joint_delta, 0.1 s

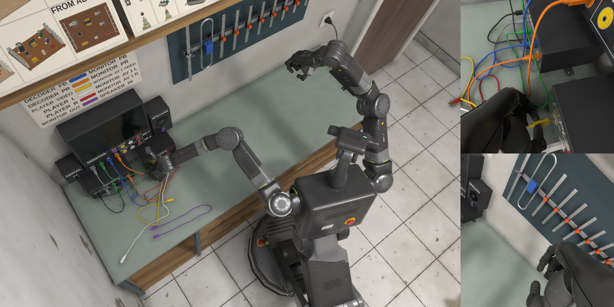R joints 149 -1 -71 45 -83 99 -155, 501 58 529, 0 0 -100, 87 50 0, 8, tips 18 31 106, 18 64 108, 7 43 74, -10 40 66, -22 39 60. L joints 122 19 117 82 -93 -45 28, 477 667 27, 60 -21 -77, 38 -77 51, 1, tips 17 -35 106, 19 -56 108, 7 -45 64, -10 -43 56, -22 -42 52. Torso joints 135. Base. Camera -269 607 1604, 41 -17 -89, -27 -96 6

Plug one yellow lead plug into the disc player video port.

R500500500500500500500501t500500500i500500500m500500500r500500500l500500500 L498501500494499499504499t500496498i501504498m500500500r500501501l500500500 B500500500
